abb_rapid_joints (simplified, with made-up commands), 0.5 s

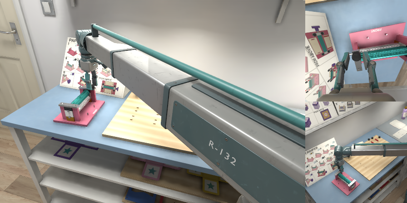R joints 42 90 237 237 0 -90 142, 741 -629 112, 0 0 -100, 8 100 0, 38. Torso joints 635. Base. Camera 279 109 529, 17 -84 -52, -97 -23 5
MoveAbsJ [42.3,89.7,237.5,237.5,0.2,-89.7,142.0], v10, fine, tool0;
g_MoveTo 37.7;
Set_torso [634.6];
Set_base [0.0,0.0,0.0];

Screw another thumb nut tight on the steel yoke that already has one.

MoveAbsJ [46.0,92.3,222.4,222.4,0.1,-92.3,124.8], v150, fine, tool0;
g_MoveTo 43.7;
Set_base [0.1,0.0,0.0];
